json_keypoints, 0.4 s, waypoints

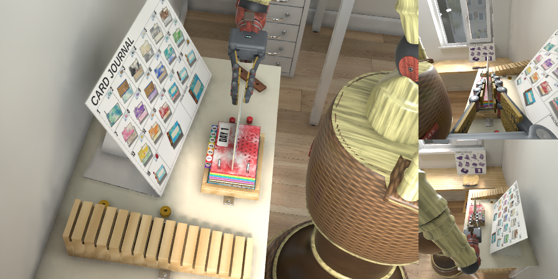R 386 74 942, -31 94 -17, 95 31 -1, 13. Camera 99 953 1876, 24 -59 -77, -90 -43 5
{"arm": {"points": [423.0, -38.6, 962.4, 370.3, 68.6, 942.4, 401.7, 78.9, 942.0]}}

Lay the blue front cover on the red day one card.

{"arm": {"points": [421.1, -41.0, 933.0, 374.7, 70.1, 932.3, 393.7, 76.3, 932.1]}}
